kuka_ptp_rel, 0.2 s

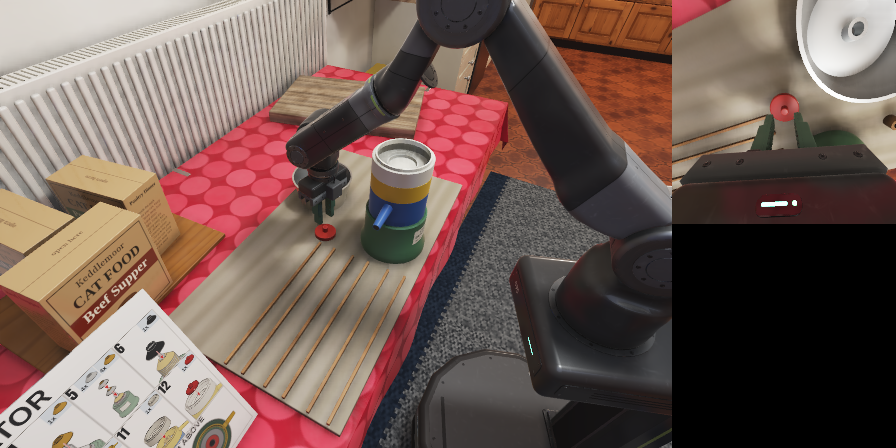R joints 16 57 74 0 49 18, 591 -224 78, 0 0 -100, -56 -83 0, 28. Torso joints 478. Base. Camera 458 432 687, 11 -71 -69, -99 -15 0

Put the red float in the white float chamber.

PTP_REL {A1 -0.01, A2 0.59, A3 0.16, A4 0.00, A5 -0.75, A6 0.01}
